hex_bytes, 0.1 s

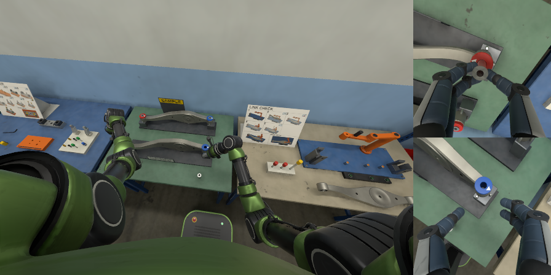R 21 764 400, -20 87 46, 83 -10 55, 64, tips 0 -41 145, 12 40 147, -12 40 146. L -560 799 497, 7 100 -7, -99 6 -14, 6, tips 0 12 144, 12 -16 147, -12 -6 143. Base. Camera 956, 0 84 55, 100 0 0

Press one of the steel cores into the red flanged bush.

8008008008008008007E1800800800800800800800800800800800800800800800FFF800800800800800800800800800800800800
